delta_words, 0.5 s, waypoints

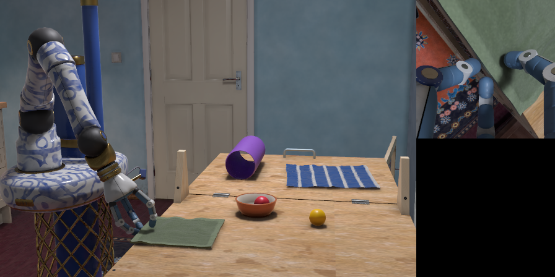R -182 474 1315, 47 88 -11, 24 -25 -94, 26, tips 0 -15 146, 27 16 147, -13 8 146. Camera 484, 0 18 98, 100 2 0

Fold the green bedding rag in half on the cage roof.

R right 3 up 3 tipaway 1 tipleft 2 close 10t500508500i500499500m507496500
